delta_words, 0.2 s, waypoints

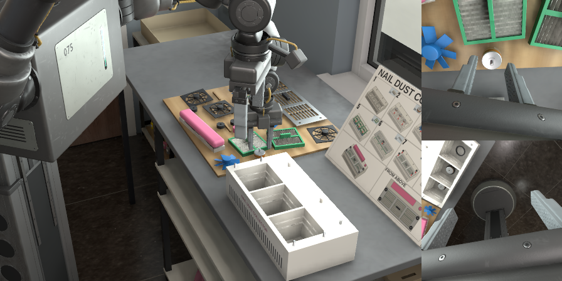R 63 553 942, 0 100 0, -31 0 -95, 110. L 126 931 1422, 0 100 0, 99 0 12, 41. Base. Camera 988, -1 54 84, 100 1 0

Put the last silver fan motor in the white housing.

R right 0 L right 1 down 23 tipaway 0 B500500500
